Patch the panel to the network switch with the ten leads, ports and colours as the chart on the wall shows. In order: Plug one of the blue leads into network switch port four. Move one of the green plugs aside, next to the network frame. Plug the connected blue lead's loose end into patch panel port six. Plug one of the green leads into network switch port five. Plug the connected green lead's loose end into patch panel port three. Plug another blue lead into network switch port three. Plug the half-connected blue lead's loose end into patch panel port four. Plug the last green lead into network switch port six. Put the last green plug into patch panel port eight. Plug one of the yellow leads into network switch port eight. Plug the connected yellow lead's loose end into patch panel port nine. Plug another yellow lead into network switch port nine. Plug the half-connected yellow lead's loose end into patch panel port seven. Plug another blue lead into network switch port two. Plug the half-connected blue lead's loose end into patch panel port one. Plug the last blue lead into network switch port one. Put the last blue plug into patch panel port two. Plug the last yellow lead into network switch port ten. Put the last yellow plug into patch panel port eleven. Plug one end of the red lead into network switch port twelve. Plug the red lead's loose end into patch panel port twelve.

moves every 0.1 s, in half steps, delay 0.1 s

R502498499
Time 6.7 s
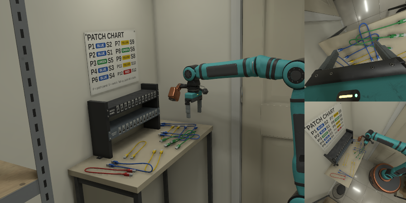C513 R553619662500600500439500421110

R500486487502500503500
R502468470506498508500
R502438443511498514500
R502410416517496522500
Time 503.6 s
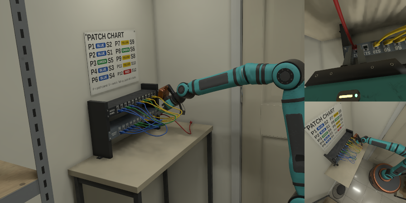C513 R504621687434563541448501414013

hold
R499496498
R496498501
R493498504
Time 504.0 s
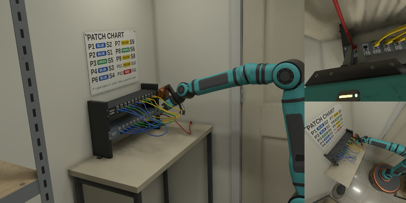C513 R504621687434563541448501415013

R491498505
R493498504
hold
hold
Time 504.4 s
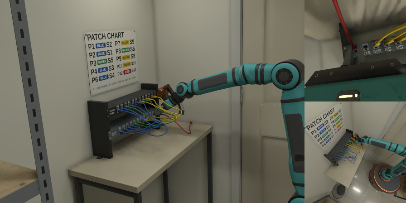C513 R503621688434563541448501415013

hold
R494498502
R488498505
R484498509
R482498510
hold
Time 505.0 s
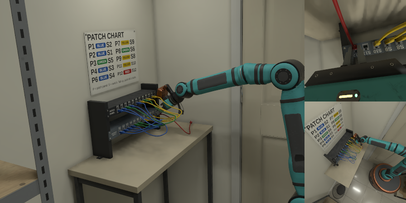C513 R502620688435564541448501415013

hold
R496498501
R502498499
R503498497
R506498495
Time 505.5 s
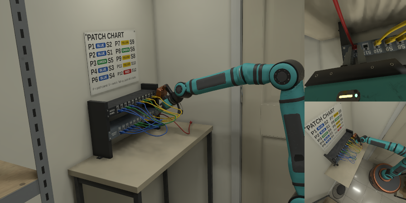C513 R502621689434563541448501415013

hold
hold
hold
R502496499
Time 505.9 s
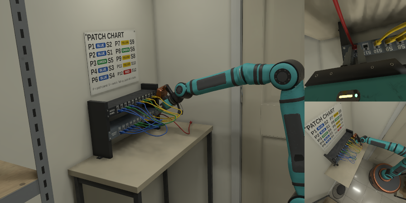C513 R502621689434563541448501415013

hold
hold
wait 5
R503498497500500500510
R506494495497500500500
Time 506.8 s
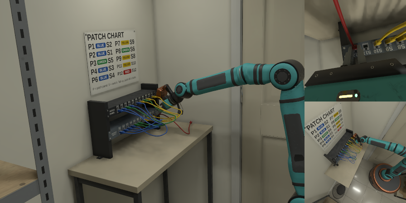C513 R502621689434563541448501415014

R513476491
R523458493
R546452516500500500500
R568456545500502500500
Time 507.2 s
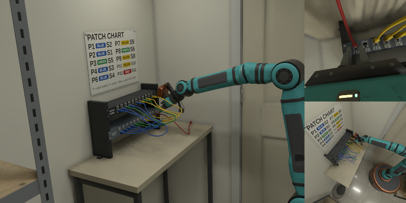C513 R505616688434564540448500415023

R588468572499510498500
R602480581497522497500
R591490558496538493500
R576496528493550490500
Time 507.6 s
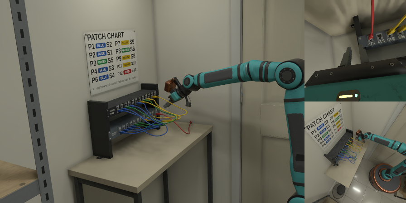C513 R519613700439565545440499420023

R559500502491558489500
R553502490491566489500
R553504485490572490500
R555504479489578491500
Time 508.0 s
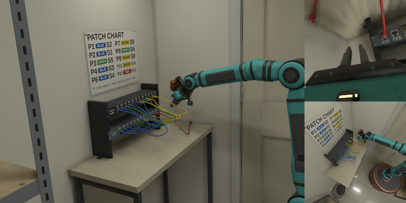C513 R528613699460571557418499443023

R560504478487586491500
R563504474483592494500
R566506473481598495500
R566508470480598497500
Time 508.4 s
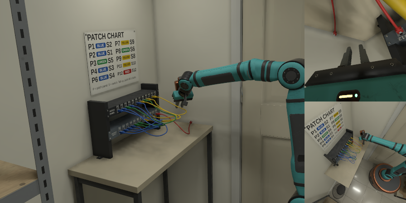C513 R537615696491578562401499487023

R566508470482596498500
R559506472484586500500
R548504477486570502500
R534502483490550502500
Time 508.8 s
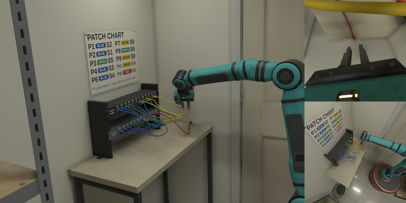C513 R547616692518583552406499533023

hold
hold
hold
hold
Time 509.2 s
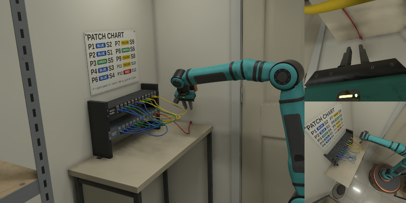C513 R549616691523585548410500545023

hold
R506514517507502503497
R512532537513504506497
R521556568524506511500
R526574589533510514500
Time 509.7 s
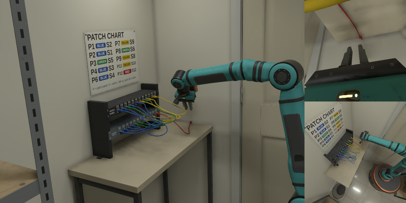C513 R550619694523583550411497546020

R528586602538512517500
R530590604539512517500
R522590586530508513500
R514584565519504508500
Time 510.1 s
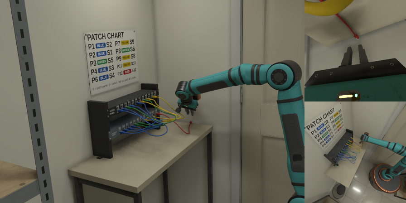C513 R554633710520574564415480549020

R505572542
R501554527
R500534516
hold
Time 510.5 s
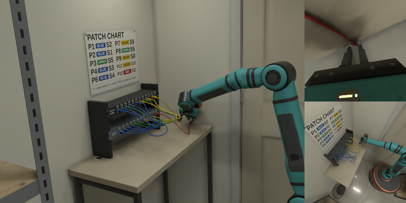C513 R555644717519571568417475549020

R504508505503500500480
hold
R504502502
hold
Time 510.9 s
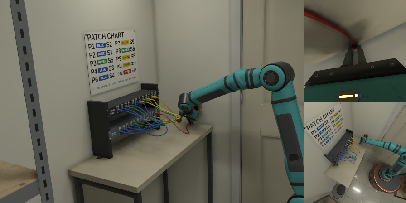C513 R554645717519572567417475550013

hold
hold
R503474500503494497500
R500444500505490496500
R493404495502474493500
